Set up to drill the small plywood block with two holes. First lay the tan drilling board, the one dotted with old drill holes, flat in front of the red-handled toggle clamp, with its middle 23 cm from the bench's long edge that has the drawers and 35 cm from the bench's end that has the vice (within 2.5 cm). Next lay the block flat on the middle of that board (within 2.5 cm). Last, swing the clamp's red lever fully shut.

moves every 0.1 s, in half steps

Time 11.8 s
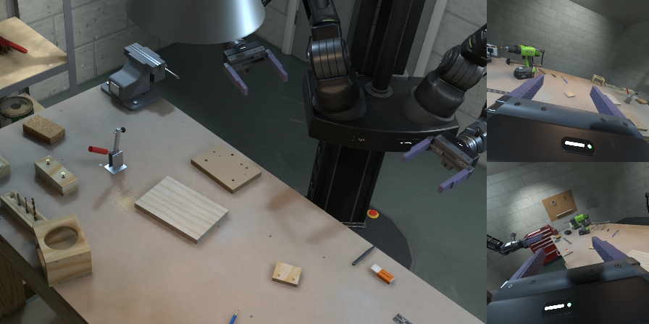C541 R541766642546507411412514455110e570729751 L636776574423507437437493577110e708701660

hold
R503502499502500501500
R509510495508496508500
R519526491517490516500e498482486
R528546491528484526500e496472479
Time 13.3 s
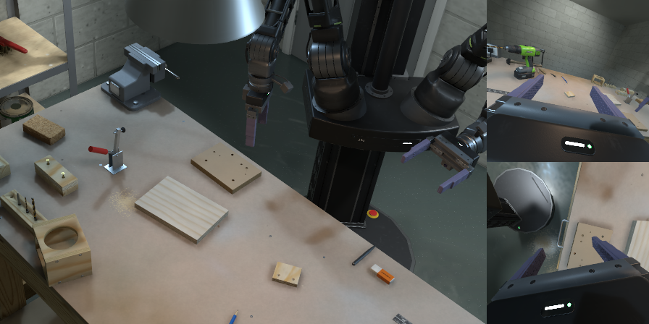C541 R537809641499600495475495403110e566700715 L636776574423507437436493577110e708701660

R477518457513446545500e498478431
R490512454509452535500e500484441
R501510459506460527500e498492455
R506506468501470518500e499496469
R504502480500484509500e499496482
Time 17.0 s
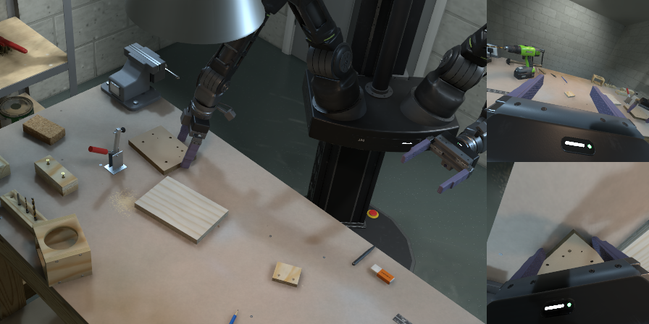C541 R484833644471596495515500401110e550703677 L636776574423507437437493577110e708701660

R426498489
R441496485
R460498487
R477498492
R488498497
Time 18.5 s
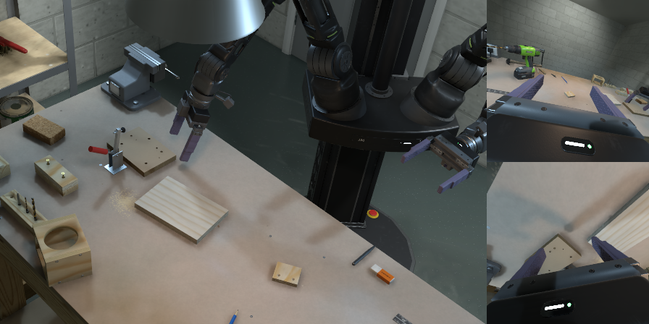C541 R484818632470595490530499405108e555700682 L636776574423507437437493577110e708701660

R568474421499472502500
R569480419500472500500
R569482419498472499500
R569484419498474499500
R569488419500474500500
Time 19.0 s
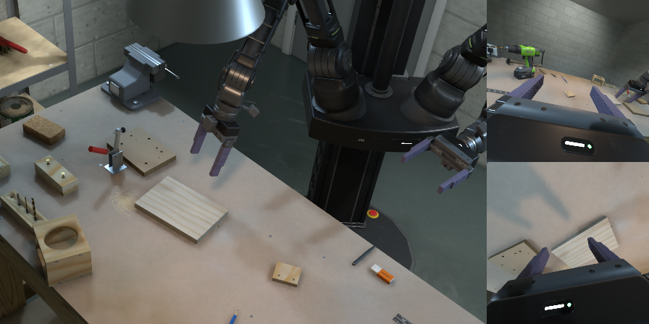C541 R504812607473595481556500417092e557699681 L636776574423507437437493577110e708701660

R570490417499474502500
R569492419497472501500
R569492419497472501500
R569494419497474501500
R569498419498474499500
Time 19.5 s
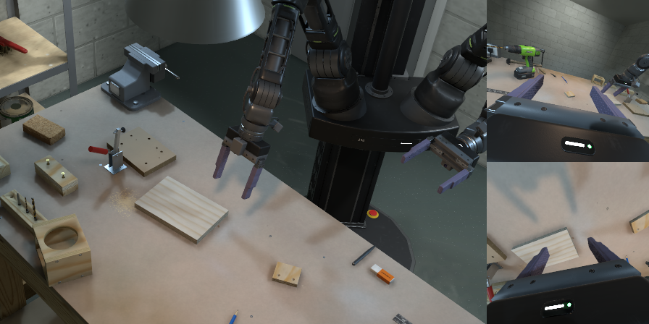C541 R523810584478594474575500434092e556701672 L636776574423507437436493577110e708701660

R569502419498472499500
R569504419497474501500
R571504420497474501500
R571504420497472501500
R569508419497472501500
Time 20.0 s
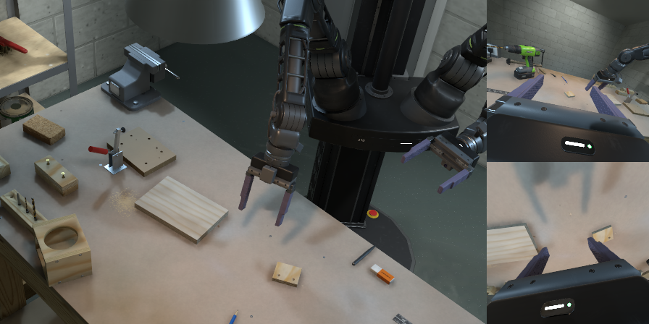C541 R542812561485594469590500456092e556706658 L636776574423507437436493577110e708701660

R568512421497474501500e500532441
R569516423497476501500
R562518429497482501500
R556520437497488501500
R541518457498492499500
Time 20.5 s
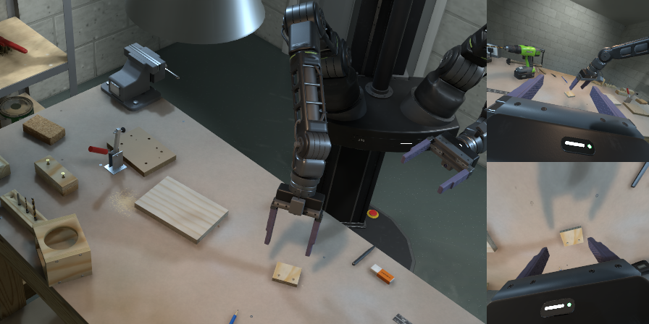C541 R559818541490593466596500472092e559715641 L636776574423507437436493577110e708701660

R526512476
R510504491
hold
hold
R499498502
R499500502500498500490
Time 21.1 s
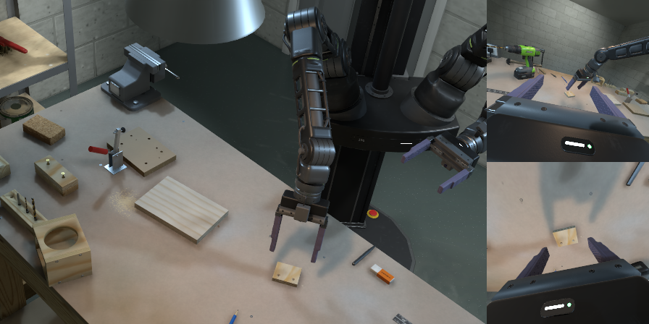C541 R561819539491593465596500473092e560717638 L636776574423507437437493577110e708701660

R500508500
R498518499
R495534496
R494548493
R495546491
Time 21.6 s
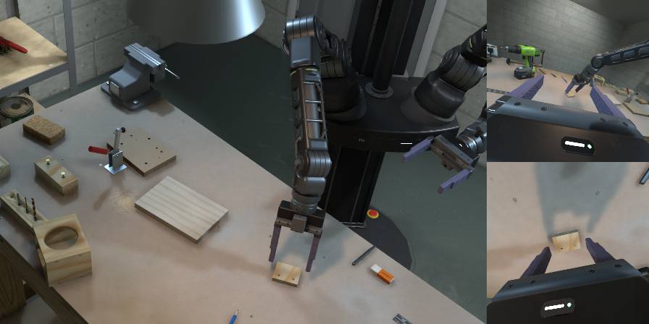C541 R560828537491593466597500474082e559721635 L636776574423507437437493577110e708701660

R496536489
R497528492
R498520495
R499510497
hold
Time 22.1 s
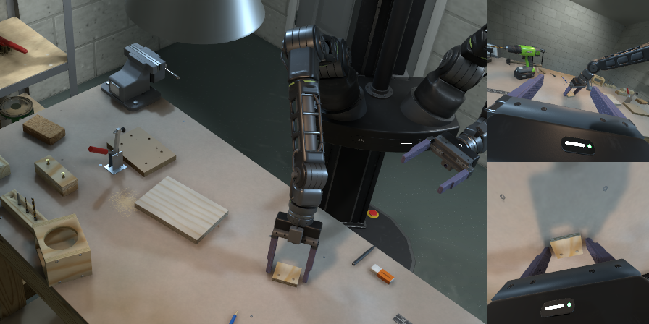C541 R559834535491593465597500474082e559726631 L636776574423507437437493577110e708701660

hold
R501498503499500502460
R501498503500500500460
R501498503500500500460
hold
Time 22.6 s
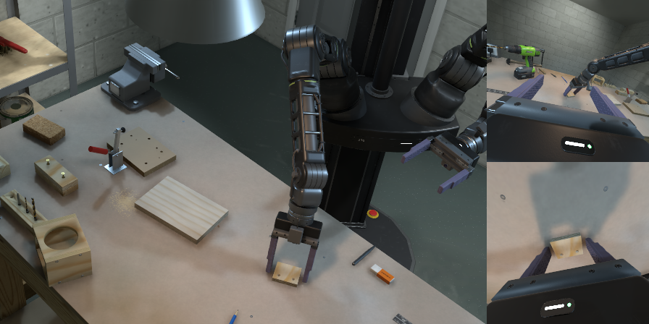C541 R559834535491593465597500474080e560726631 L636776574423507437437493577110e708701660

hold
R502498501500500500460
R500498500500500500460
R501498503500500500490
R501496503500500500490
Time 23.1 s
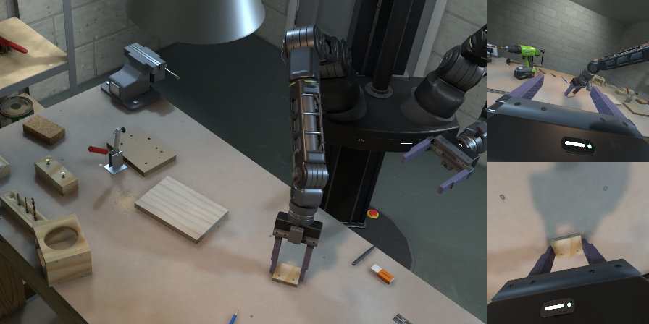C541 R559834535490593465596500474063e560726631 L636776574423507437437493577110e708701660

R501486503500500500490
R498472504
R491454511
R483444519
R482454521
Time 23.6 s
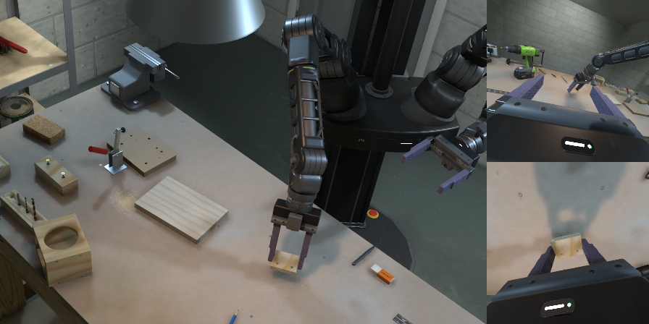C541 R556824538490593465596500474063e559721636 L636776574423507437437493577110e708701660

R488472517
R494486508
R498494504
hold
hold
R493492510
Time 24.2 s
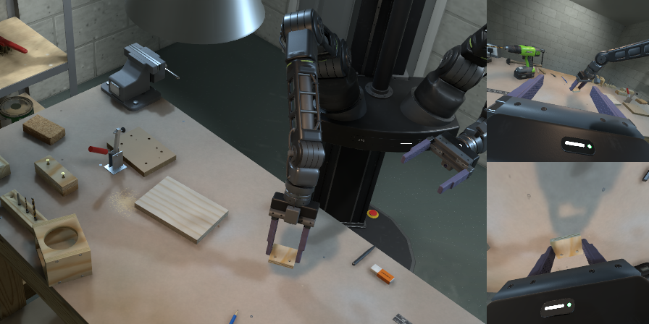C541 R555822539491593465596500474063e558719638 L636776574423507437437493577110e708701660

R482484521500502500500
R465476539
R449470556500504500500
R438470571500508500500
R433474577500512500500
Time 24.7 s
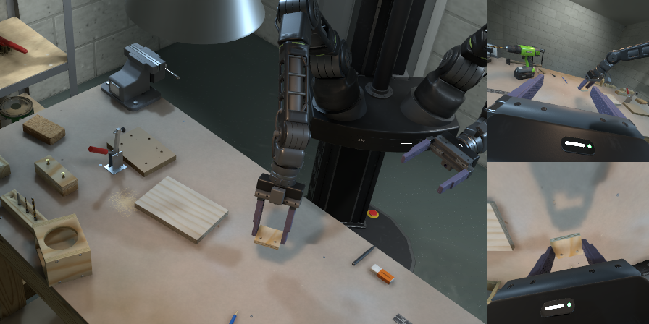C541 R546816549489593465596500471063e554711650 L636776574423507437437493577110e708701660

R430480578500512500500
R428482579502512501500
R428484578503512499500
R429486580503512499500
R429488580500512500500
